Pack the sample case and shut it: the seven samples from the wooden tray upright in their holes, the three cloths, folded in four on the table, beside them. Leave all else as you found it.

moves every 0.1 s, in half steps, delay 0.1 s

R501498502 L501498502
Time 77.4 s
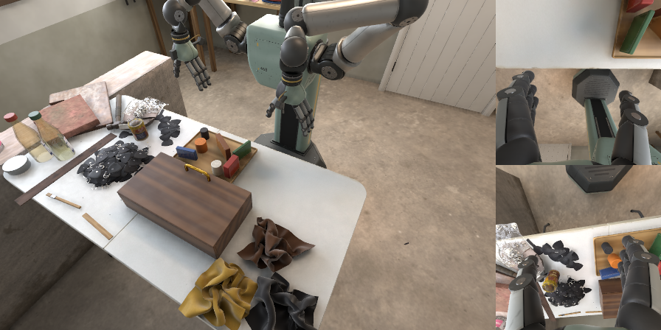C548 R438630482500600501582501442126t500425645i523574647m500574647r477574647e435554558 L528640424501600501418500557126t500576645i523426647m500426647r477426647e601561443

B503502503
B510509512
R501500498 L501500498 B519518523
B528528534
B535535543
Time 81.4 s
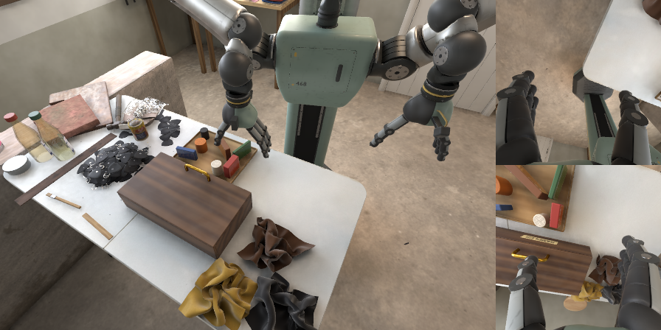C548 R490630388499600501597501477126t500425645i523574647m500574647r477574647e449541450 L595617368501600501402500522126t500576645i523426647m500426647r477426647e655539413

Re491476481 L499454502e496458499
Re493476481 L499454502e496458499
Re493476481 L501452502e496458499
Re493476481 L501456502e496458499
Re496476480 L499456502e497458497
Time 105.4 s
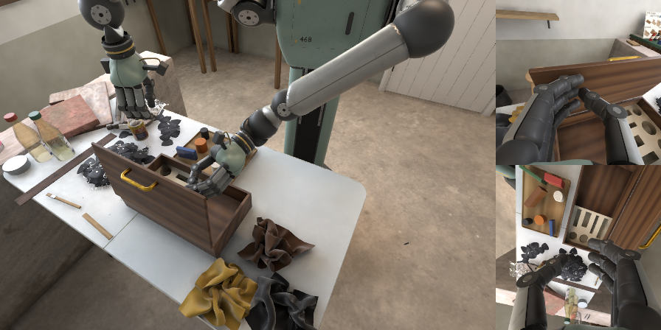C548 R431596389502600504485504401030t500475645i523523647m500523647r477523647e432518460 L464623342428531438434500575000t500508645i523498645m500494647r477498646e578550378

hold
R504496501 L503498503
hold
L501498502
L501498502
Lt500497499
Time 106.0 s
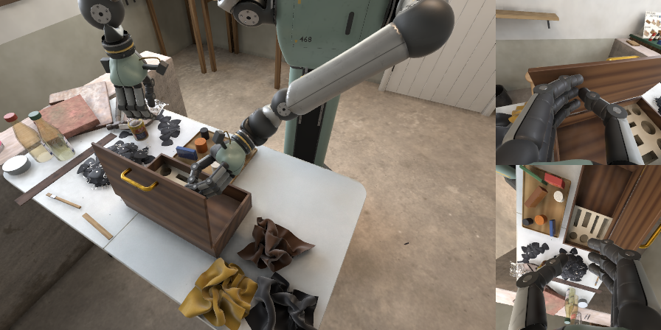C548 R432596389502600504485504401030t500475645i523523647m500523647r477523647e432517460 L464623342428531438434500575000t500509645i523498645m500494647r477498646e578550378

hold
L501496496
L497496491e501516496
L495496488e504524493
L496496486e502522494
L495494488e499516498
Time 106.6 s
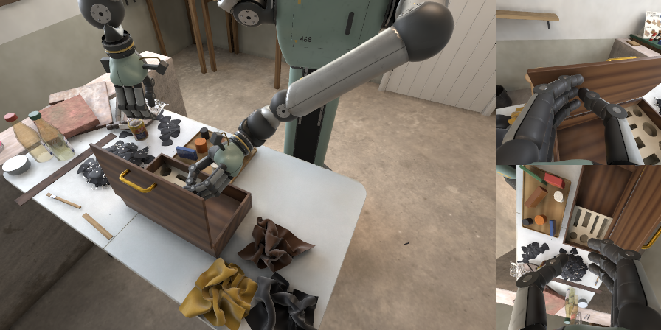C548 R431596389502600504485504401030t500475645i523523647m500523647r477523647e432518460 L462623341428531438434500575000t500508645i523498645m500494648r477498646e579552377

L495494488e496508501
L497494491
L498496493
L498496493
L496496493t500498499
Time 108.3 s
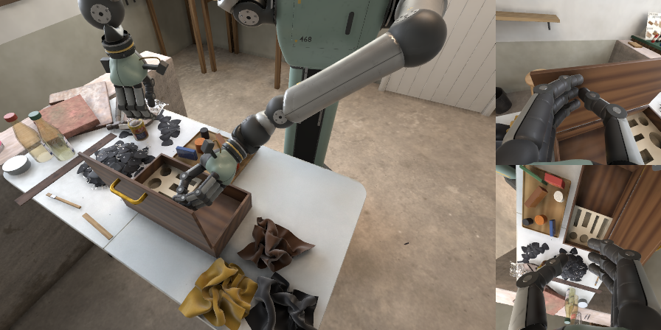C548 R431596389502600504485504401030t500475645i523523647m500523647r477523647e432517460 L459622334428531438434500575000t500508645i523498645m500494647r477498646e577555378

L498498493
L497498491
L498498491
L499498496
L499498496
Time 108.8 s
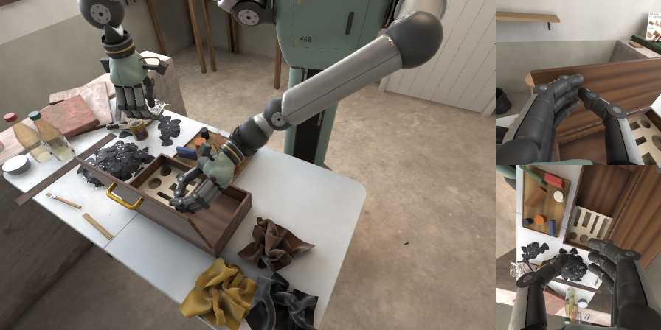C548 R431596389502600504485504401030t500475645i523523647m500523647r477523647e432517460 L457622332428531438434500575000t500508645i523498645m500494647r477498646e576556378

L499496496
L499498496
Lm500504499
hold
Lm500504498
Lm500504498
Lt500497499
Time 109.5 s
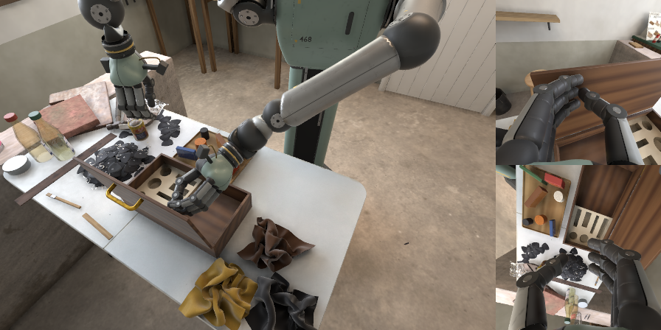C548 R431596389502600504485504401030t500475645i523523647m500523647r477523647e432517460 L457622330428531438434500575000t500508645i523498645m500494647r477498646e576556378

Lt500498499m500503499
L504496501
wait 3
L519498514501498498500t500501499i500497501m500500499r500497500
L538498526504496495500t500516502i500481504m500485502r500482503
L557496538509494492500t500530502i500463503m500470501r500468503
L572496547511492491500t500534501i500459500m500466500r500465501
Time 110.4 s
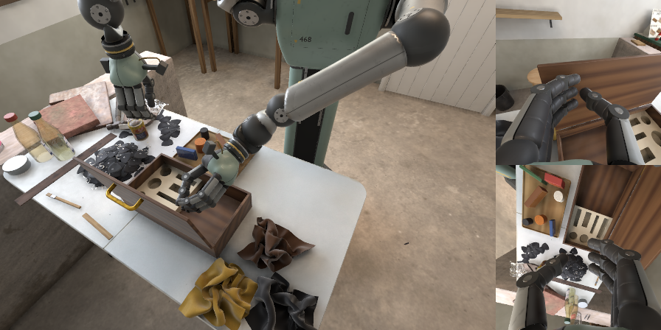C548 R431596389502600504485504401030t500475645i523523647m500523647r477523647e432517460 L462622334430534437433500574010t500515646i523489648m500487648r477489648e578554377

L579502543511492491500t500528499i500471498
L582508533512492489500t500519498i500484498m500482498r500482498
L587514522512492489500r500488498
L588518514512492489500i500497499m500494499
L588520508512492489500
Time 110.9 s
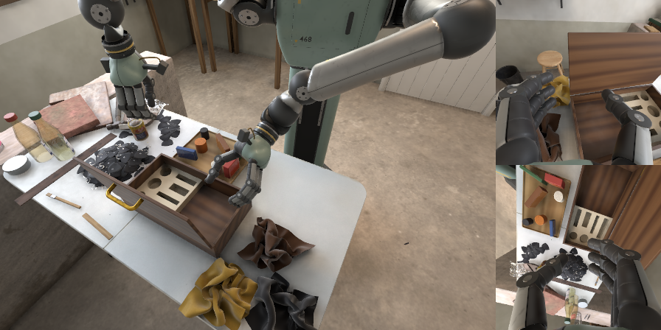C548 R431596389502600504485504401030t500475645i523523647m500523647r477523647e432517460 L484624343439547437428499569076t500548645i523453647m500454647r477455647e593549373

L588520506512490489500
L589522502512490489500
L585524501512492489500
L586524499512492489500
L586522499512492489500
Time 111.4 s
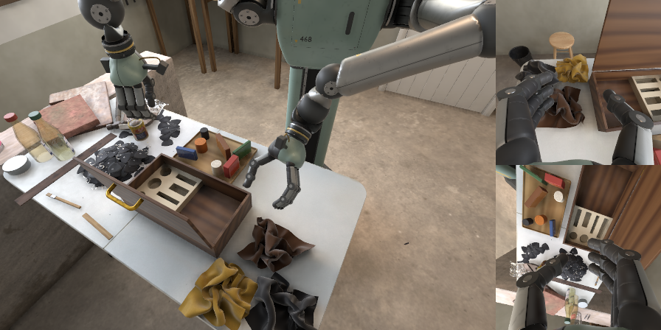C548 R432596389502600504485504401030t500475645i523523647m500523647r477523647e432517460 L507631344449560438422499563079t500549645i523452646m500453647r477452646e607548370

L586524499512492489500
L584524498512492489500
L569518500509494492500
L550510501506496494500
L527506500
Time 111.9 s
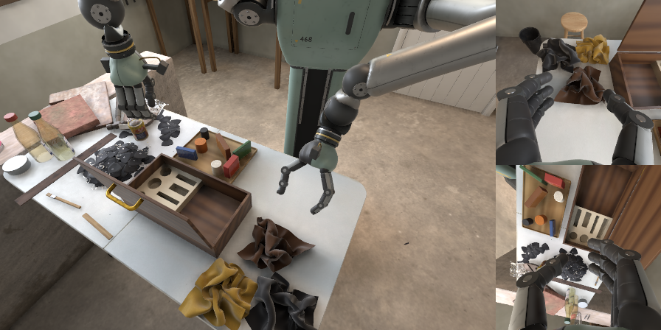C548 R432596389502600504485504401030t500475645i523523647m500523647r477523647e432518460 L528637344458569441418500558079t500549645i523452646m500453647r477452646e622547370

L510502501502498499500
hold
hold
hold
L501494502
Re499494496 L501488502e498490499
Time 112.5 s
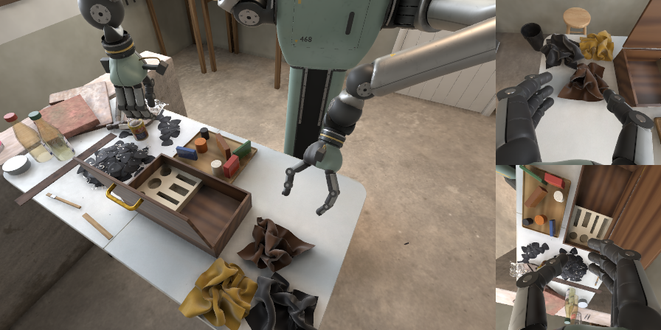C548 R431596389502600504485504401030t500475645i523523647m500523647r477523647e432518460 L530638344460571442418500557079t500549645i523452646m500453647r477452646e624547371

R501500502e495488494 L501480502e498482499
Re494486494 L502474501e498478499
Re494486494 L502470501e500474500
R504498501e492482493 L502466501e500468500
Re492480491 L501462502e500464500
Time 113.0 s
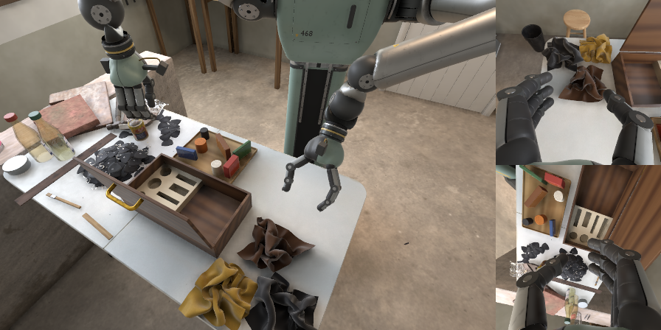C548 R431596389502600504485504401030t500475645i523523647m500523647r477523647e430515460 L530632344460571442418500557079t500549645i523452646m500453647r477452646e623542371

Re492480491 L503460503e500464500
Re492482493 L503458503e500464500
Re492480491 L502456501e500462500
Re492478491 L502458501e500462500
Re493478489 L503464503e499466498
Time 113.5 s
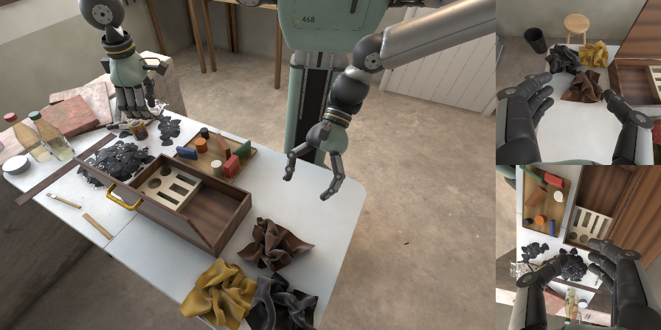C548 R431596389502600504485504401030t500475645i523523647m500523647r477523647e428509459 L530622344460571442418500557079t500549645i523452646m500453647r477452646e624531371

Re493480489 L503468503e499468498
R502496501e497484491 L501472502e498474499
Re498488493 L502478501e500482500
R503496503 L502484501e500488500
hold
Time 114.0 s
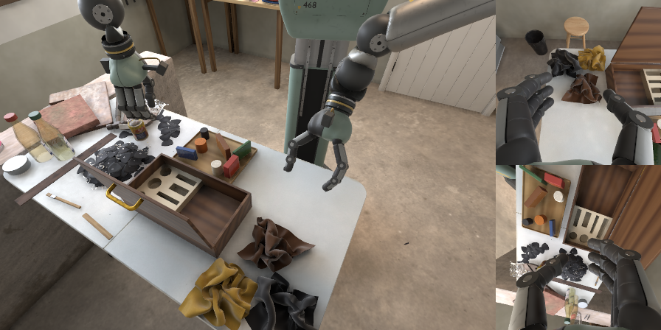C548 R431596389502600504485504401030t500475645i523523647m500523647r477523647e426504458 L530614344460571442418500557079t500549645i523452646m500453647r477452646e623523371

L503496503
hold
hold
hold
R515510505499492502500t500497501i500503500m500503500r500503500e495510494
R529526509499484502500e489524495
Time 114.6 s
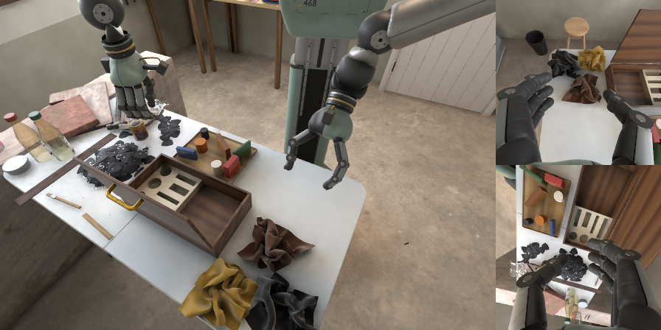C548 R432596389502600504486504401030t500475645i523523647m500523647r477523647e426504458 L530613344460571442418500557079t500549645i523452646m500453647r477452646e623522371

R542542513498476499500t500497500m500503500r500503500e487532494
R550552515498470499500e486540492
R554556516498466499500
R556556515498466499500e495530482
R556558515498466499500e496534478
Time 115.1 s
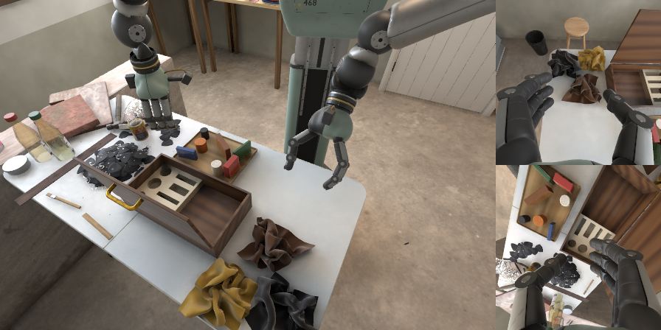C548 R442608392501600503509503400036t500472645i523526647m500526647r477526647e422512457 L530613344460571442418500557079t500549645i523452646m500453647r477452646e623522371

R556558517498466499500e494542479
R554556516498466501500e497538476
R552558516498466501500e503530470
R552560516498466499500e503536470
R551560518498468499500e502540471
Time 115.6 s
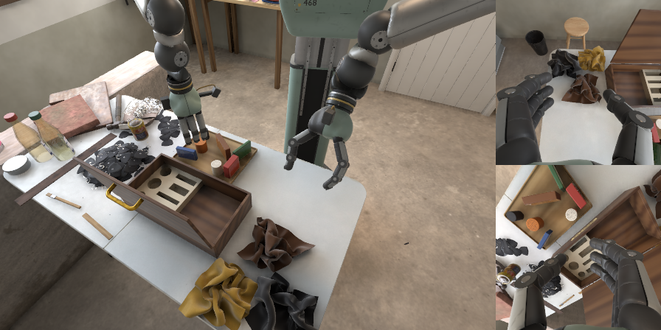C548 R456625396500600502541502409037t500472645i523526647m500526647r477526647e421521451 L530613344460571442418500557079t500549645i523452646m500453647r477452646e623522371

R549560517498466499500e502550471
R545562518498466499500e507550469
R542566519498466499500e506550473
R540566518498466499500e511550470
R540566518498466501500e514544469 Le498502499
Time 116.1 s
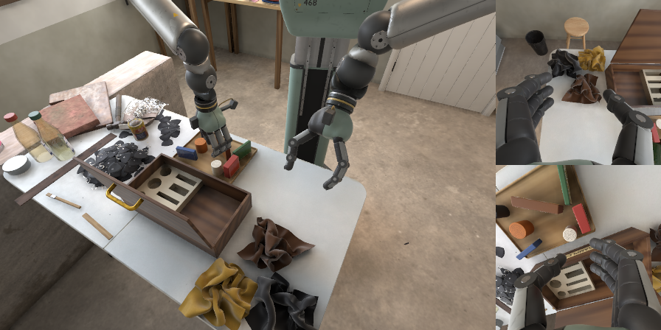C548 R469642400500600501568501426037t500472645i523526647m500526647r477526647e423534444 L530613344460571442418500557079t500549645i523452646m500453647r477452646e623522371

R538564518498468501500
R531552516498474499500
R522536511498482499500
R510518507500490500500
R505504504
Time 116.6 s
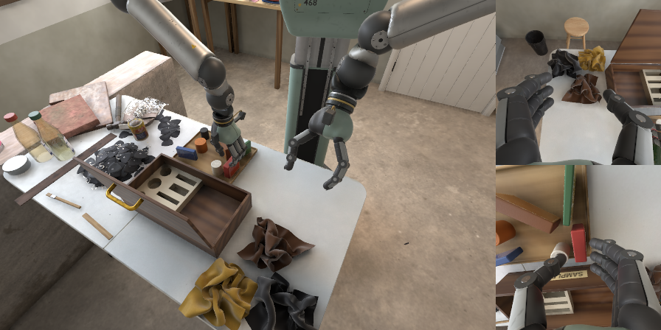C548 R477658404499600500585500447037t500472645i523526647m500526647r477526647e426544437 L530613344460571442418500557079t500549645i523452646m500453647r477452646e623522371

hold
hold
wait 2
R500498500
hold
R500498500
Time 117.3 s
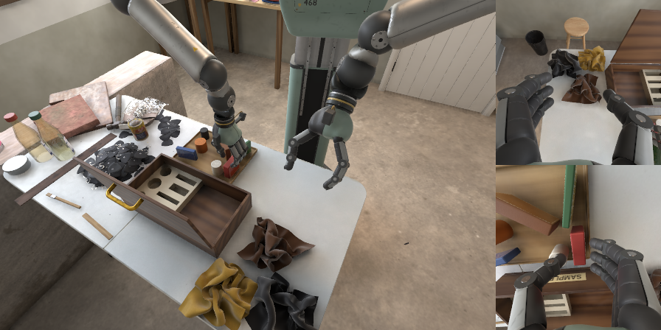C548 R477659404499600500585501448037t500472645i523526647m500526647r477526647e426544436 L530613344460571442418500557079t500549645i523452646m500453647r477452646e623522371

hold
hold
hold
R504512501
R505526504498500499500
R507532504e501536502
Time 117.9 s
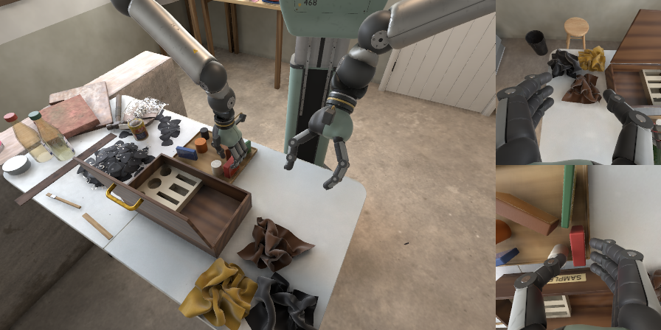C548 R477661404499600500585500448037t500472645i523526647m500526647r477526647e427545436 L530613344460571442418500557079t500549645i523452646m500453647r477452646e623522371

R507528504
R503516503
hold
hold
R501498502
Rt500501500i500497500m500498500r500498500
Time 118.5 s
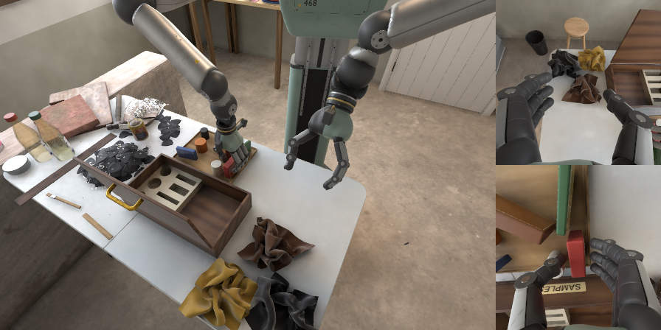C548 R478666405500600499585500448037t500472645i523526647m500526647r477526647e427550436 L530613344460571442418500557079t500549645i523452646m500453647r477452646e623522371

Rt500505500i500494500m500494500r500495500
Rr500495500
Ri500494500m500494500r500495500
Rt500504500i500494500m500494500r500495500
Rt500504500i500494500m500494500r500495500
Rt500504501i500494500m500494500r500495500
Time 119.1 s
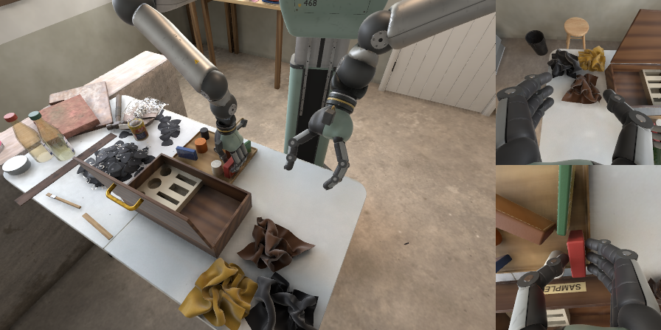C548 R478666405500600499585500448025t500477645i523519647m500519647r477520647e427550436 L530613344460571442418500557079t500549645i523452646m500453647r477452646e623522371

Rt500499500i500494500m500497500r500495500
Rt500501500i500498500r500499500
Rt500506498i500497499m500497499r500498499
Rt500512496i500496498m500495498r500497498
Rt500515495i500493497m500493497r500494498
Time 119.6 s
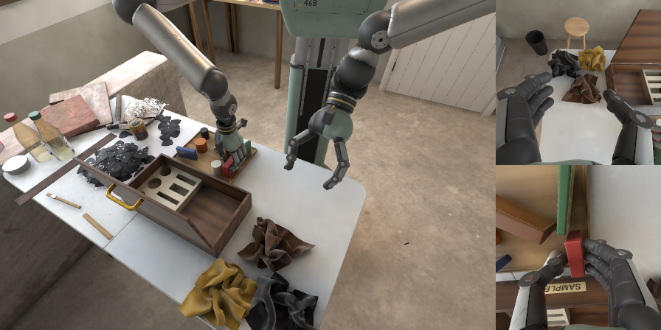C548 R478666405500600499585500448021t500477645i523515648m500516647r477517647e427550436 L530613344460571442418500557079t500549645i523452646m500453647r477452646e623522371

Rr500494498
Ri500493497m500493497r500493498
hold
Ri500493497
hold
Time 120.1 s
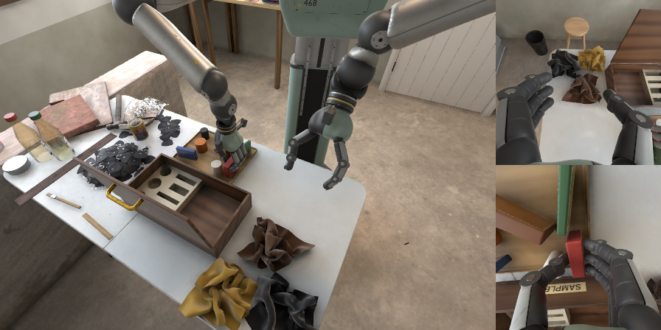C548 R478666405500600499585500448018t500479645i523514647m500515647r477516646e427550436 L530613344460571442418500557079t500549645i523452646m500453647r477452646e623522371

R502496501
R502486501
R501474502
R503456503
R503442503500502500500
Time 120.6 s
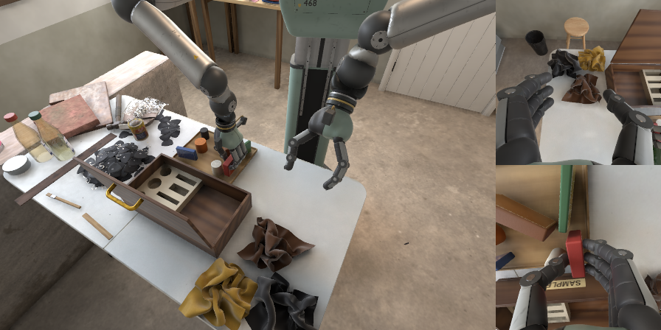C548 R478662405500600499585500448018t500479645i523514647m500515646r477516646e426549437 L530613344460571442418500557079t500549645i523452646m500453647r477452646e623522371

R502442501500514500500
R500448500500528500500
R492456498502534499500
R484460491501534498500
R473470486500534500500
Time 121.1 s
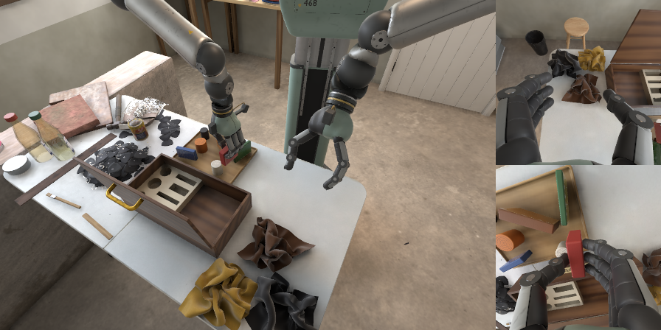C548 R477648404500600500573499432018t500479645i523514647m500515646r477516646e424543441 L530613344460571442418500557079t500549645i523452646m500453647r477452646e623522371

R465478483500534500500e497484511
R462488482502534501500
R462490480500534500500
R462492480500534500500
R460494480499534502500
